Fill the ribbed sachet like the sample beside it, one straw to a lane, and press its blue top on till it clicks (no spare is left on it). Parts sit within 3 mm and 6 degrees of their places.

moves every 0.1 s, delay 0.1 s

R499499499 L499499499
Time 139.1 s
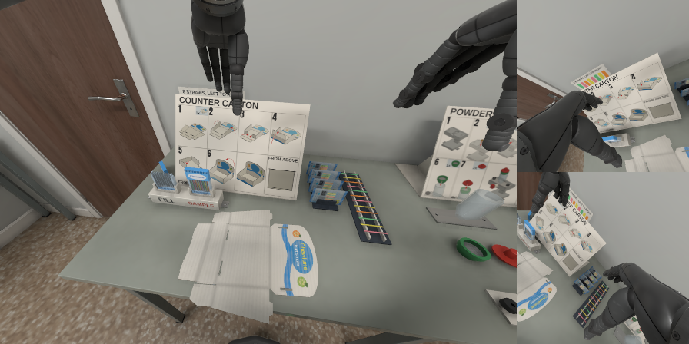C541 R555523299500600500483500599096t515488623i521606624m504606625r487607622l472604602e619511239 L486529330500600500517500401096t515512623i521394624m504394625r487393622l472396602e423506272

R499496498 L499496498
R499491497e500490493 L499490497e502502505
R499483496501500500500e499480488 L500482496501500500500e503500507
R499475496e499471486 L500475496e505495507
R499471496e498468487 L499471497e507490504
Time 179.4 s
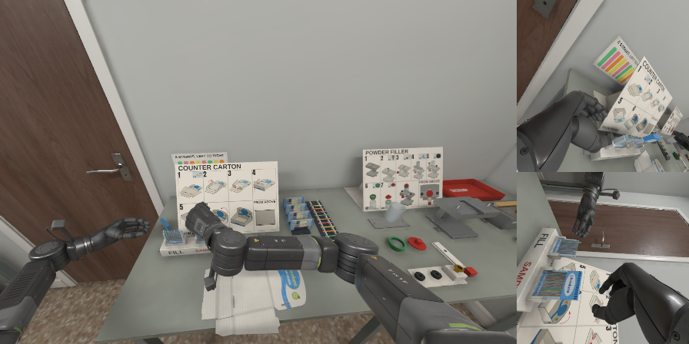C533 R458610348500552586406470518011t515526625i515561626m507543574r490541566l478539560e558604307 L394630350598518510513486402030t515476625i521431626m504431625r488430622l473428609e384609252

R558499524488511512500t500502499i500499499
R558500524489511511500t500502499i500499499
R559501525489511511500t500507499i500496499m500500499r500500499l501501499
R558501525489511511500t500508498i501494498m500500497r500500497l501500497e542491485
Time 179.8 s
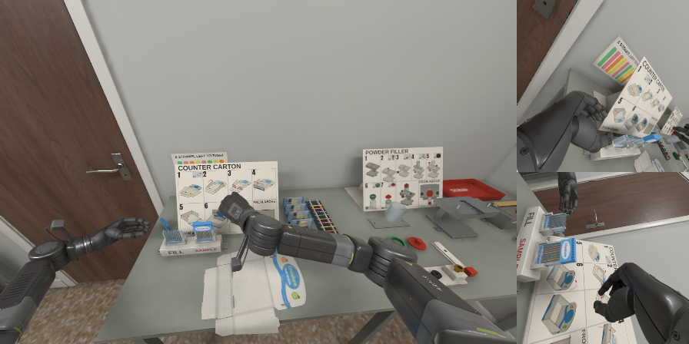C533 R480610357502565576416460536004t515531624i516558625m507543574r490541566l478539560e576603303 L394630350598518510513486402030t515476625i521431626m504431625r488430622l473428609e384609252

R558502526489512512500l501500497e540489485
R558504526488512512500t500497501i499504501m500500502r500500502l500500501
R557506526488512512500t500496502i499507502m500500502r500500502l500500502
R557505527488511511500m500500502r500500502
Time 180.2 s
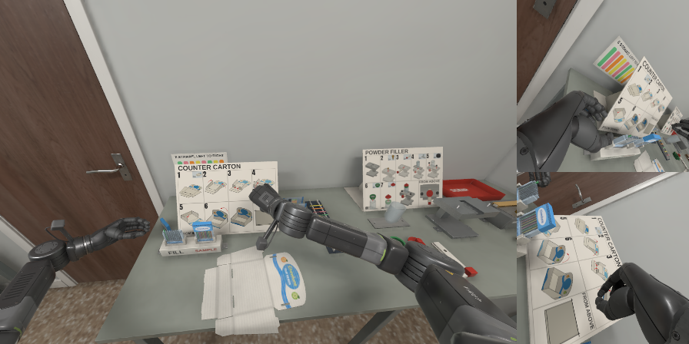C533 R499612365501575567428455552000t515538622i517552623m507544571r490540563l479539557e592600297 L394630350598518510513486402030t515476625i521431626m504431625r488430622l473428609e383609252

R557507527488511511500l500500501
R557509528488512512500
R556511528488512512500
R555513528487512512500e517485492
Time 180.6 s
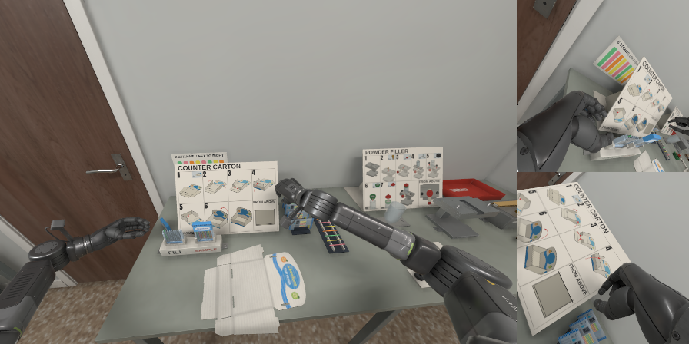C533 R523615376497585552446455571002t515534624i516559625m507544574r490540566l478539559e603595291 L394629350598518510513486402030t515476625i521431626m504431625r488430622l473428609e383609252

R554515529486512511500
R553517529486512511500
R550519528485512510500
R547521527485512510500
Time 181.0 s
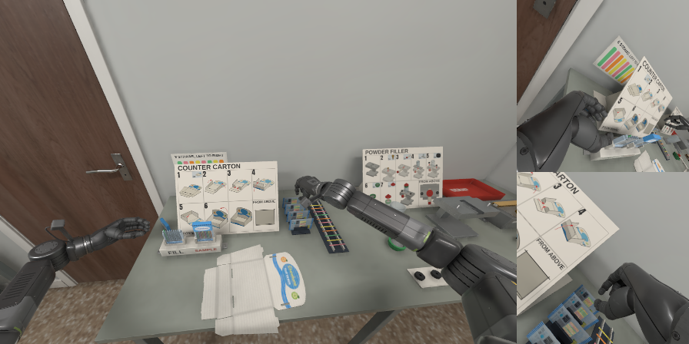C533 R541621386492592539463461584002t515534624i516559625m507544574r490540566l478539560e607590289 L394629350598518510513486402030t515476625i521431626m504431625r488430622l473428609e383609252

R543523525485512509500
R540525524484512508500
R536525523484513506500
R530526521483513504500
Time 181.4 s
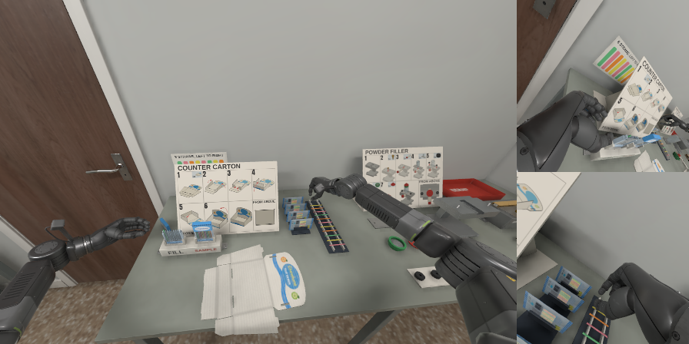C533 R560631396483597519484478596002t515534624i516559625m507544574r490540566l478539560e605589292 L394629350598518510513486402030t515476625i521431626m504431625r488430622l473428609e383609252

R525527518486512502500
R520528514490508501500
R515525509495505500500
R509520504
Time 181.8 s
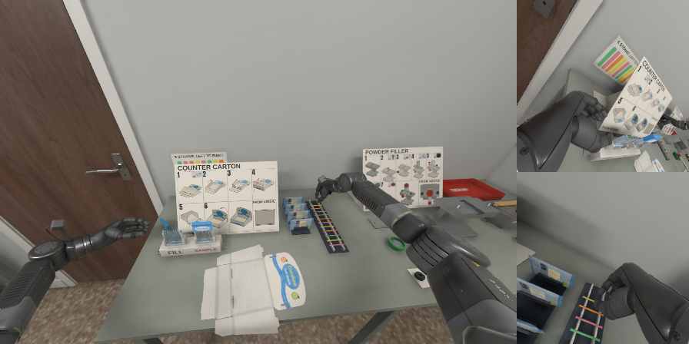C533 R569640402480598504498495600002t515534624i516559625m507544574r490540566l478539560e595590300 L394629350598518510513486402030t515476625i521431626m504431625r488430622l473428609e383609252

R504512501
R502506500
R501502500
hold
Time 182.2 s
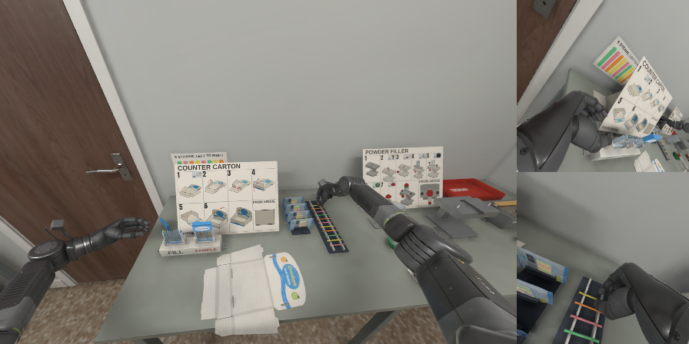C533 R573648404480598502500498600002t515534624i516559625m507544574r490540566l478539560e591591302 L394629350598518510513486402030t515476625i521431626m504431625r488430622l473428609e383609252

hold
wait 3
R499499498
hold
hold
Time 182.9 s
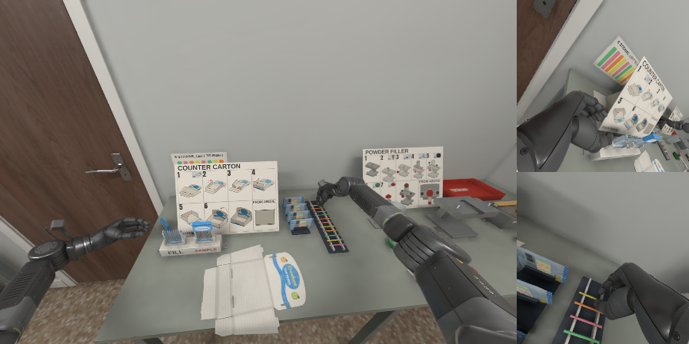C533 R573648404480598502501498600002t515534624i516559625m507544574r490540566l478539560e591592302 L394629350598518510513486402030t515476625i521431626m504431625r488430622l473428609e383609252

hold
R500503498
R500507498
R499509498
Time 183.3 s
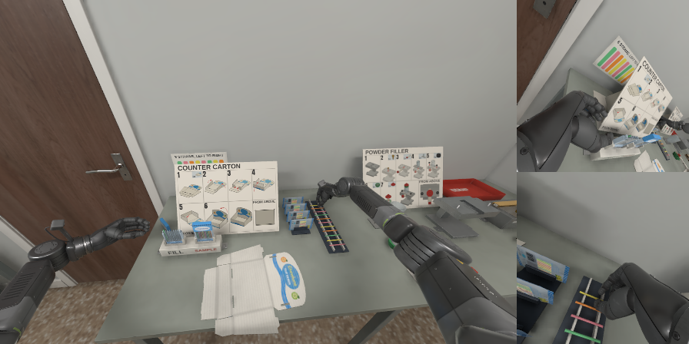C533 R572649404480598502501498600002t515534624i516559625m507544574r490540566l478539560e591592302 L394629350598518510513486402030t515476625i521431626m504431625r488430622l473428609e383609252

R499506499
R500503499
hold
hold
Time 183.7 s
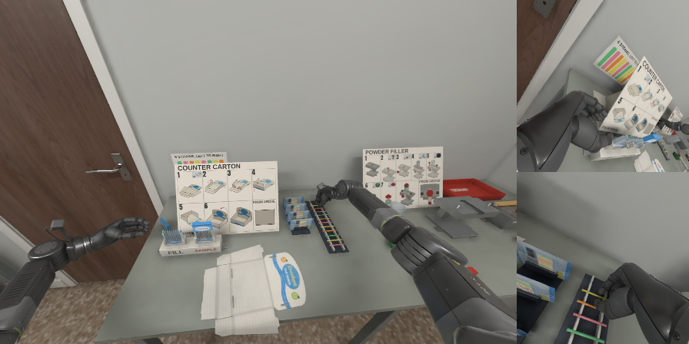C533 R572652404480598502500498600001t515535624i516559625m507544574r490540566l478539560e590593302 L394629350598518510513486402030t515476625i521431626m504431625r488430622l473428609e383609252

Rt499502500i500498500
Rt499504500i500496500
hold
Rt500504500i500496500
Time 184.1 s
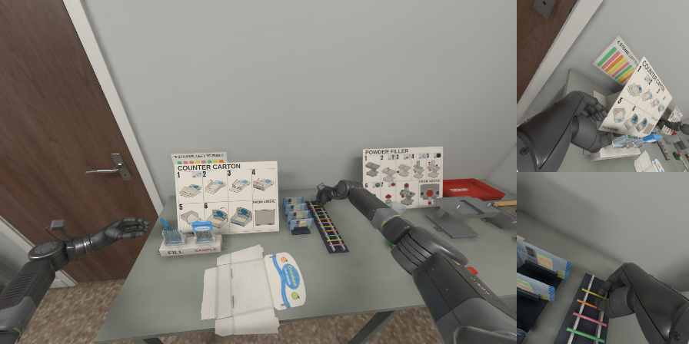C533 R572652404480598502501498600000t515538624i516556625m507544574r490540566l478539560e590593302 L394629350598518510513486402030t515476625i521431626m504431625r488430622l473428609e383609252

Rt500504500i500495500
Rt500501499i500498499
R500498499t501503499i501496498m500500498r500500498l501500498
R500492499t501504498m500500497r500500497
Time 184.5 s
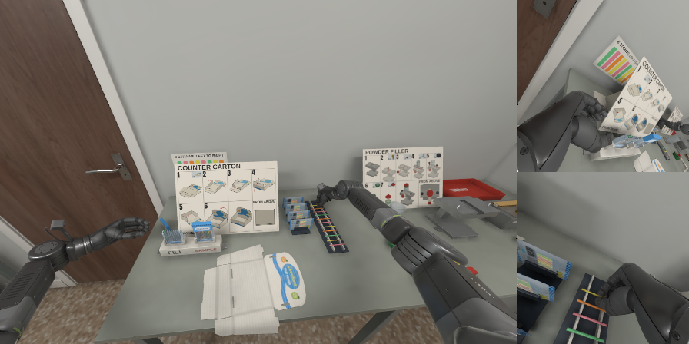C533 R572652404480598502501498600000t515539624i516554626m507544574r490540566l478539559e590593302 L394629350598518510513486402030t515476625i521431626m504431625r488430622l473428609e383609252

R500484498500499501500t501507499i501495499m500500497r500500497l501500497
R498474497502498500500m500500497r500500497
R495466496505496500500t500505499m500500497r500501498l500501498
R490457493510492499500e525489487
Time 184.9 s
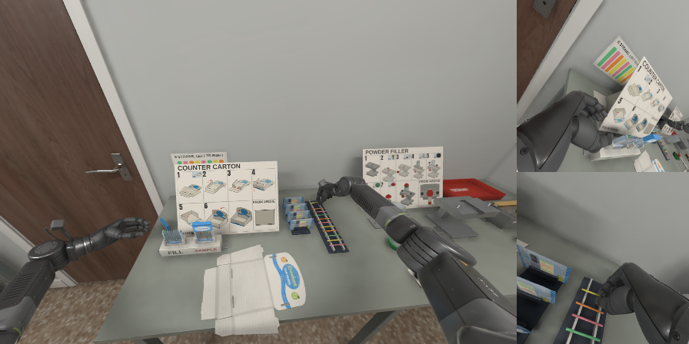C533 R572647404480598502499497600000t515541625i517554626m507544570r490540562l479539556e592592301 L394629350598518510513486402030t515476625i521431626m504431625r488430622l473428609e383609252

R484452489514490498500
R476451484516488497500
R468454481516488496500
R461457479516488494500
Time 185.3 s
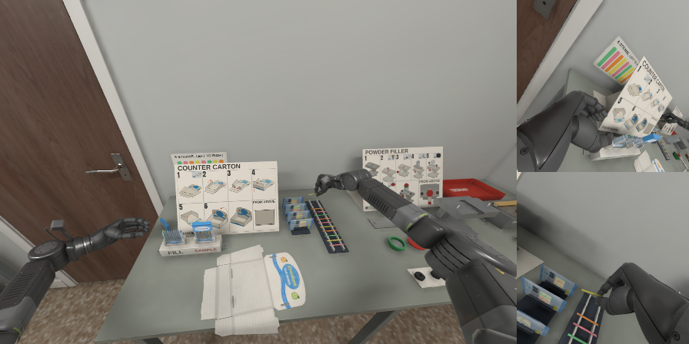C533 R566630401482597516488482597000t515541625i517554626m507544568r490541561l479540555e602588295 L394629350598518510513486402030t515476625i521431626m504431625r488430622l473428609e383609252

R456462477516488493500
R452466476516488492500
R450471475515489492500
R448475475514490492500
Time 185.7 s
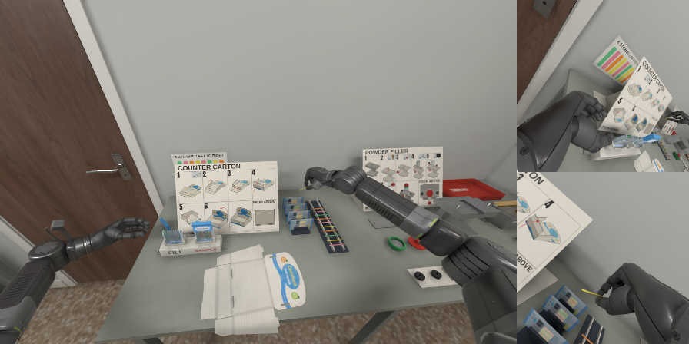C533 R548614393488592536468462587000t515541625i517554626m507544568r490541561l479540555e607587291 L394629350598518510513486402030t515476625i521431626m504431625r488430622l473428609e383609252

R446479474514490491500
R446482474513490491500
R445485474513490491500e482509512
R445488475512490491500e479509514
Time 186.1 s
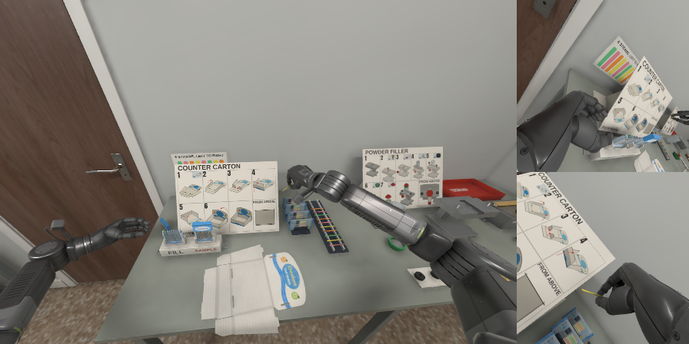C533 R528606384493586551452452574000t515541625i517554626m507544568r490541561l479540555e604590292 L394629350598518510513486402030t515476625i521431626m504431625r488430622l473428609e383609252

R444489475512490491500e475510515
R444492475512490490500e471512516
R444493475512491490500e469512516
R444496475512491490500e465512516
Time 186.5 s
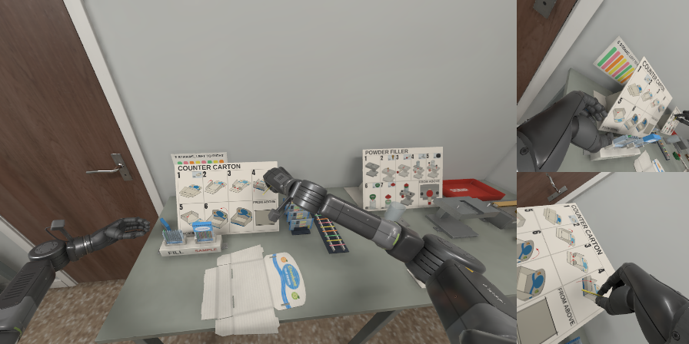C533 R506602375496577563437449558000t515541625i517554626m507544568r490541561l479540555e595594298 L394629350598518510513486402030t515476625i521431626m504431625r488430622l473428609e383609252

R444496476512491491500e463510516
R444499476512490490500
R443500475512490490500
R444502476512491490500
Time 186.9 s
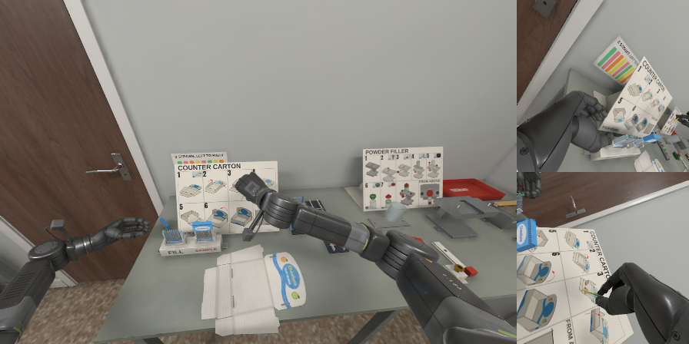C533 R485601367497567574424450542000t515541625i517554626m507544568r490541561l479540555e582598304 L394629350598518510513486402030t515476625i521431626m504431625r488430622l473428609e383609252

R445504476512491490500
R445506476512491489500e456504508
R445507477513491489500e455501507
R445509477513491489500e454500505
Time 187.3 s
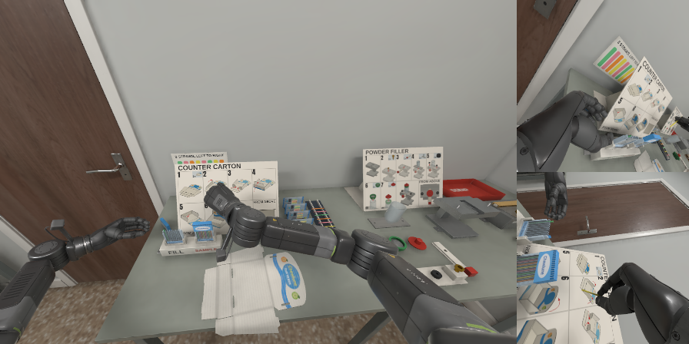C533 R466602360497556582415455527000t515541625i517554626m507544568r490541561l479540555e565601308 L394629350598518510513486402030t515476625i521431626m504431625r488430622l473428609e383609252

R445511477514492488500e453501502
R446513478514492487500e453500499
R448514480515493487500t502505498i501494498r500500499e454499497
R453515482515493486500
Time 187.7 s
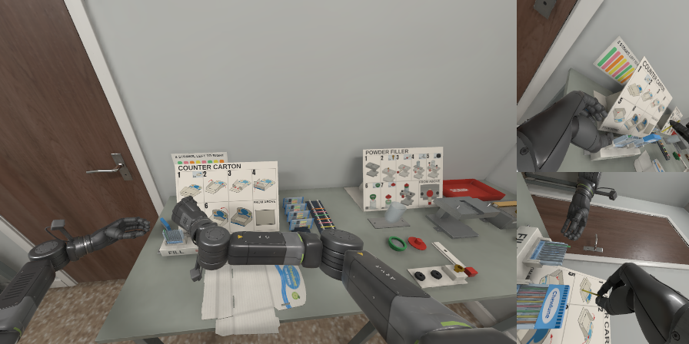C533 R442607351495540592405469509000t515541625i517554626m507544568r490541561l479540555e547602309 L394630350598518510513486402030t515476625i521431626m504431625r488430622l473428609e384609252

R458516484515494486500
R465515488513496487500
R471515492510498490500
R479512497505499494500
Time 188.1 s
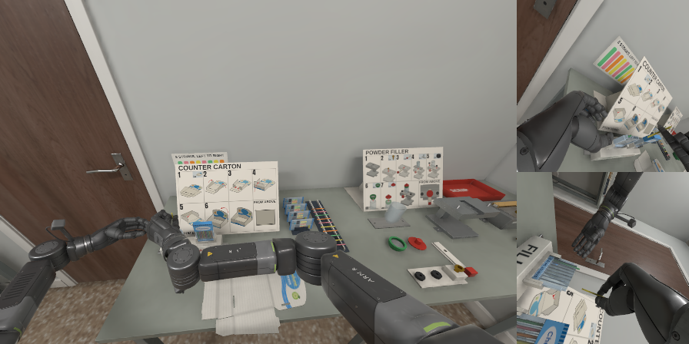C533 R427612347495524597401484499000t516540624i517554626m507544568r490541561l479540555e532601307 L394630350598518510513486402030t515476625i521431626m504431625r488430622l473428609e384609252

R487510500
R495506501
R499503500500500500500
R501499500
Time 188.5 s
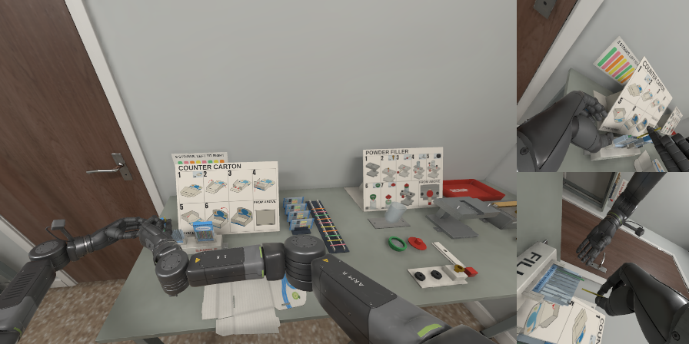C533 R421616346495520598401490497000t516540624i517554626m507544568r490541561l479540555e525601304 L394630350598518510513486402030t515476625i521431626m504431625r488430622l473428609e384609252

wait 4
R502498500
hold
hold
hold
R502499500501500501500
R503500501502500501500t500505499
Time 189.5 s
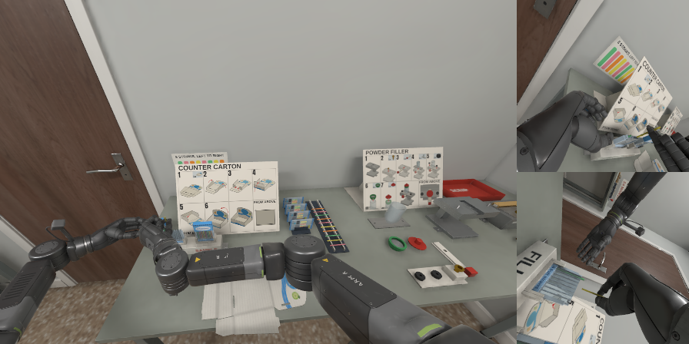C533 R421616347495520598401490497000t516540624i517554626m507544568r490541561l479540555e525601304 L394630350598518510513486402030t515476625i521431626m504431625r488430622l473428609e384609252

R503503501
R502505500
R501506499e498500499
R501506498
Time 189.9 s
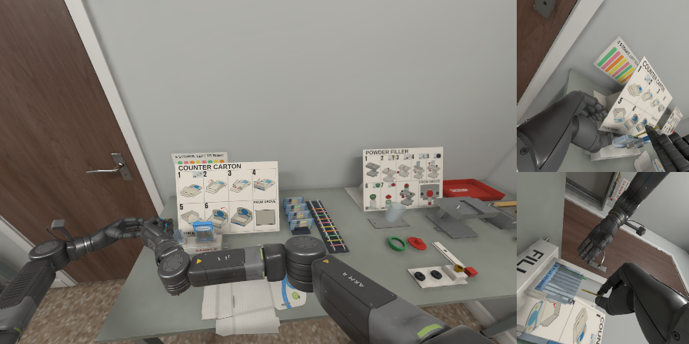C533 R421617347495518598401489497000t515540625i517553626m507544568r490541561l479540555e526602304 L394630350598518510513486402030t515476625i521431626m504431625r488430622l473428609e384609252

R501507499
R501510499
R501512499
R501513499
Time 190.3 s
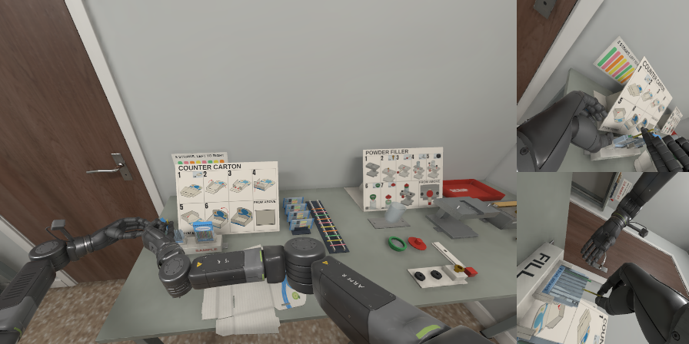C533 R421621347495518598401489497000t515540625i517554626m507544568r490541561l479540555e525603303 L394630350598518510513486402030t515476625i521431626m504431625r488430622l473428609e384609252

R501509499
R502505500
hold
hold
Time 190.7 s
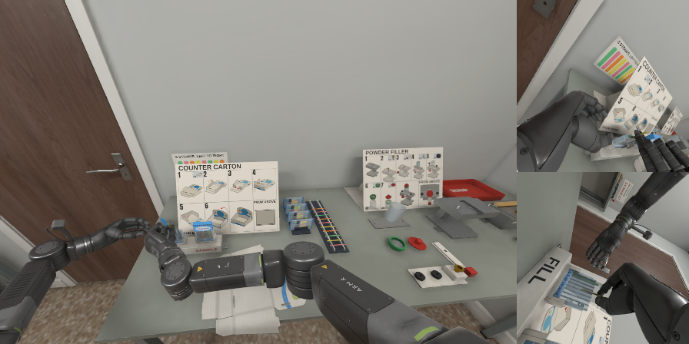C533 R421625347495518598401489497000t515540625i517554626m507544568r490541561l479540555e525605302 L394630350598518510513486402030t515476625i521431626m504431625r488430622l473428609e384609252

R501498499
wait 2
Rt500502499i500497499
Rt500501500i500499500
Rt500499500i500501500
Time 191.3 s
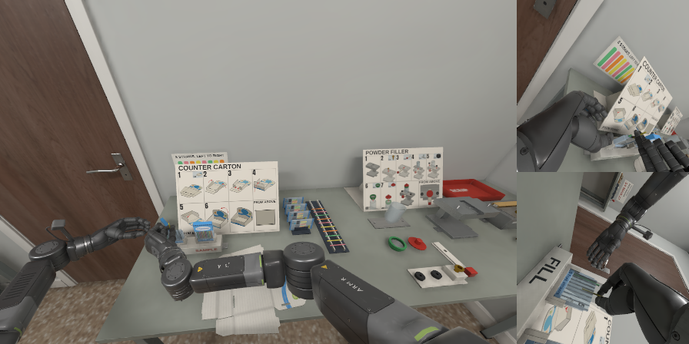C533 R421625347495518598401489497000t515540625i517554626m507544568r490541561l479540555e525605302 L394630350598518510513486402030t515476625i521431626m504431625r488430622l473428609e384609252

Rt500499500i500502500
Rt500498500i500502500
Rt500497500i500503500
Rt500496500i500503500m500500501r500500501l500500501
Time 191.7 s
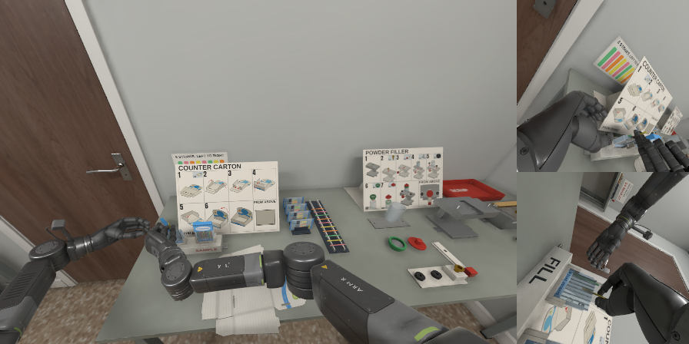C533 R421625347495518598401489497000t515538625i516556626m507544568r490541561l479540555e525605302 L394630350598518510513486402030t515476625i521431626m504431625r488430622l473428609e384609252

Rm500500502r500500502l500500502
Ri499501500m500499503r500499503l500499503
Rm500499503r500499503
R502497497m500500502r500500502l500500502
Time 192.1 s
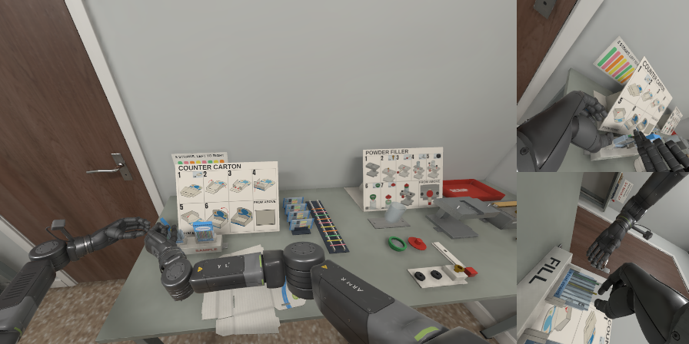C533 R421625347495518598401489497001t515535625i516558626m507543570r490541563l478540557e525605302 L394630350598518510513486402030t515476625i521431626m504431625r488430622l473428609e384609252

R505493494499500501500m500500502r500500502
R509488492496500505500m500501502l501500501
R515484494491501510500
R521480498487503513500
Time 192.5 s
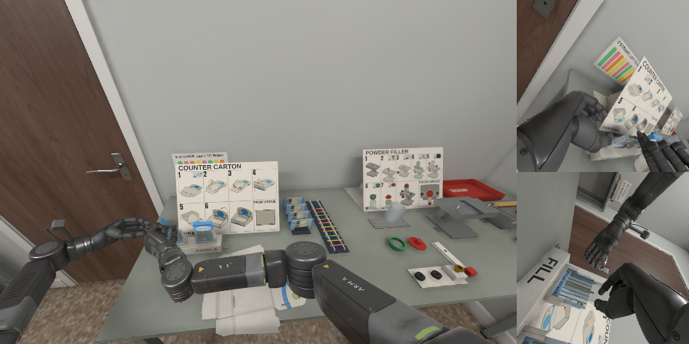C533 R422624346495519598401488497001t515535625i516559626m507543573r490540565l478539559e527605302 L394630350598518510513486402030t515476625i521431626m504431625r488430622l473428609e384609252

R528478503485505514500e523501507
R534476507485506514500e527500507
R540476510486507514500e531500507
R546477512486508513500
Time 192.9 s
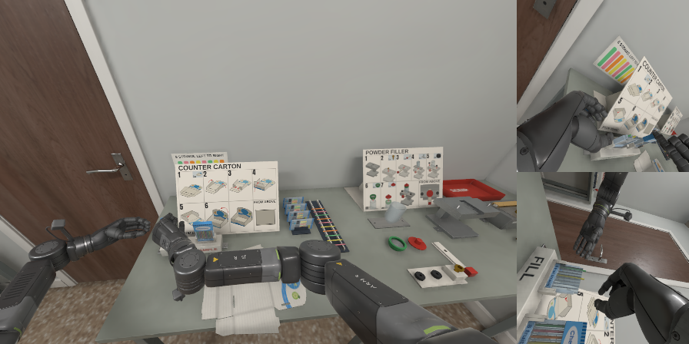C533 R430617346494535594404472505001t515535625i516559626m507544574r490540566l479539559e536606305 L394629350598518510513486402030t515476625i521431626m504431625r488430622l473428609e384609252

R550480514486509512500
R553482517486510512500
R556485518486511512500e539500500
R557489519487511511500e541498498
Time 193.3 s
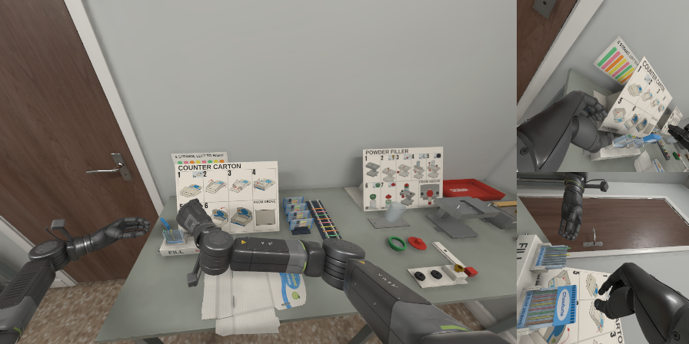C533 R450609351497553585413457524001t515535625i516559626m507544574r490540566l479539559e550607306 L394629350598518510513486402030t515476625i521431626m504431625r488430622l473428609e384609252

R558491519488510511500e542497496
R558494520488510511500e543498493
R558497520488510510500e542497492
R558499521488510510500e541496490
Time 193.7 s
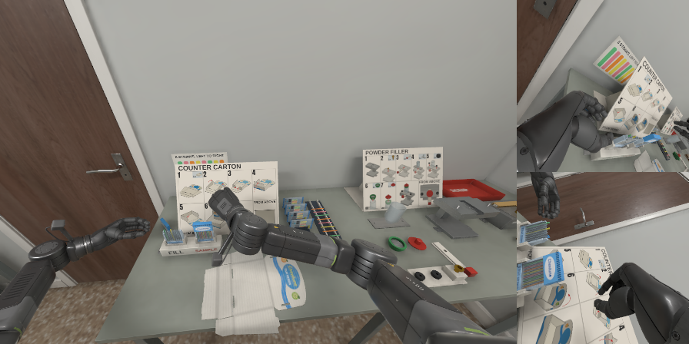C533 R471606358498566575424450542001t515535625i516559626m507544574r490540566l479539559e567606304 L394630350598518510513486402030t515476625i521431626m504431625r488430622l473428609e384609252

R557501520489510510500e541495488
R557504520489510510500
R558505521488510510500
R558507522488509510500
